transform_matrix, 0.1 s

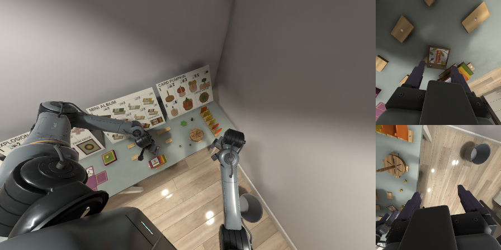R 463 5 226, 0 0 -100, 0 -100 0, 94. L 244 380 46, 0 0 -100, 20 -98 0, 66. Base. Camera 209 38 924, 35 27 -90, 62 -79 0
right matrix: 1.000 0.000 0.000 0.463 0.000 -1.000 0.000 0.005 0.000 0.000 -1.000 0.226; gripper: 0.094
left matrix: 0.980 0.197 -0.003 0.244 0.197 -0.980 -0.005 0.380 -0.004 0.004 -1.000 0.046; gripper: 0.066
base: 0.000 0.000 0.000

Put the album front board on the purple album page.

left matrix: 0.975 0.220 -0.003 0.247 0.220 -0.975 -0.004 0.382 -0.004 0.004 -1.000 0.044
